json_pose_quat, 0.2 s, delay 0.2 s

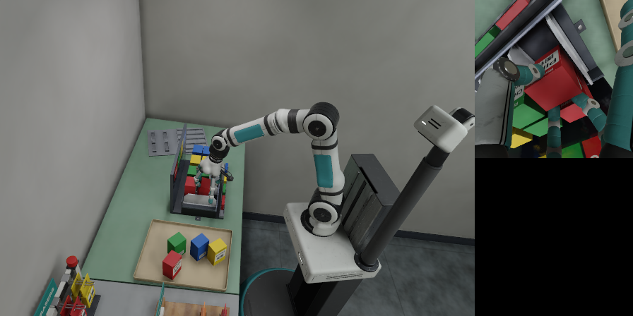R 481 -271 153, 19 -4 -98, 96 -22 19, 48, tips 0 -32 147, 102 -33 138, 19 26 147, -18 26 147, -102 -33 138. Base. Camera 654 774 1228, -21 -73 -65, -98 16 13
{"arm": {"position": [0.481, -0.271, 0.153], "rotation": [0.076, 0.778, 0.621, 0.062], "gripper": 0.048, "thumb": [0.000, -0.032, 0.147], "index": [0.102, -0.033, 0.138], "middle": [0.019, 0.026, 0.147], "ring": [-0.018, 0.026, 0.147], "little": [-0.102, -0.033, 0.138]}, "base": [0.000, 0.000, 0.000]}

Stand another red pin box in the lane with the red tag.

{"arm": {"gripper": 0.053, "thumb": [0.000, -0.035, 0.147], "index": [0.100, -0.032, 0.140], "middle": [0.020, 0.029, 0.147], "ring": [-0.021, 0.029, 0.147], "little": [-0.100, -0.033, 0.138]}}
